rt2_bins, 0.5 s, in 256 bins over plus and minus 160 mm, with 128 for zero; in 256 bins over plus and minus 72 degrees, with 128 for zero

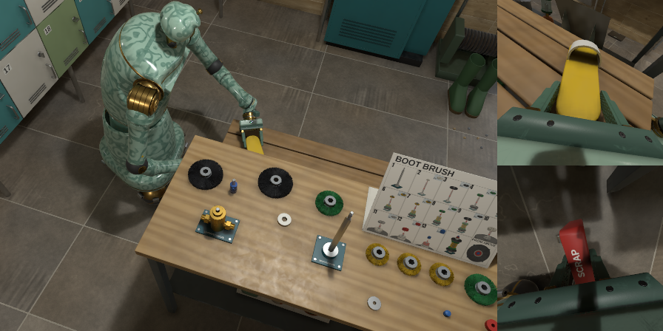R 304 -170 206, 1 2 -100, -1 -100 -2, 34. L 609 -27 498, 33 -80 -49, -92 -38 0, 73. Base. Camera 742 -1211 1994, -7 57 -82, 98 21 6

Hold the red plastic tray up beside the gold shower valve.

0 128 128 128 128 128 128 198 125 128 143 127 127 124 104 128 128 128
